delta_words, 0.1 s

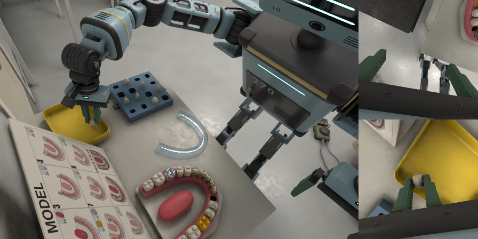R -209 575 420, -2 99 -16, -100 -2 2, 20. L 340 420 113, 0 100 0, -68 0 74, 110. Base. Camera 644, 9 79 61, 99 -12 0

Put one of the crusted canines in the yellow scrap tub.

R left 1 down 19 away 1 tipaway 0 close 20 L right 0 B500500500
